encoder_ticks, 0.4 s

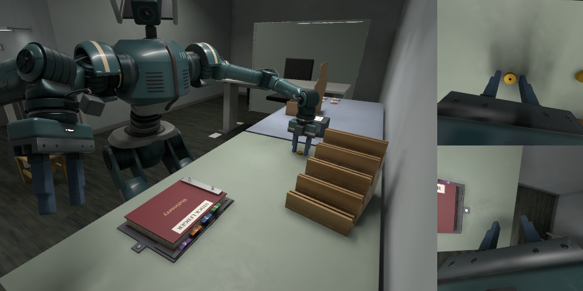R joints 60 79 -47 110 -112 89 -9, 467 -446 184, 40 -20 -90, 51 -77 39, 46. L joints 63 62 -71 93 -102 85 120, 468 363 16, 0 -1 -100, 100 1 0, 39. Torso joints 326. Base. Camera 849 -502 410, -64 66 -39, 72 70 1
2736,2943,1508,3302,772,3063,1942,46,2765,2753,1238,3104,883,3015,3410,39,326,0,0,2048

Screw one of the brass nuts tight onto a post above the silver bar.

2736,2943,1508,3302,772,3063,1942,46,2763,2752,1237,3104,882,3012,3410,0,326,0,0,2048
